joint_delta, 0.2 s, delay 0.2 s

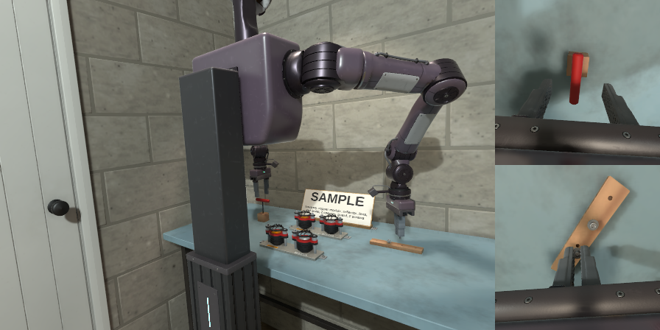R joints 78 49 -121 87 -50 -6 1, 447 -303 60, 0 0 -100, 80 60 0, 8. L joints 81 57 -109 94 -64 -7 37, 457 311 139, 0 0 -100, -100 -1 0, 65. Torso joints 883. Base. Camera -600 -560 439, 74 67 -11, 66 -75 -7

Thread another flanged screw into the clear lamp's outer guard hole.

R531508477608489451225499 L498499499498503500499500 T502 B500500500
